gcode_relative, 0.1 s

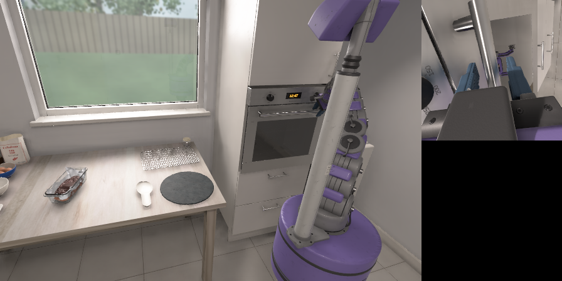R 678 -448 1199, 58 -17 -80, -81 0 -58, 46. Base. Camera -491 630 1649, 86 -28 -43, -29 -96 4

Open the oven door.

G91 G1 X4.4 Y-1.0 Z-6.8 A0.0 B0.0 C0.0 S42.6
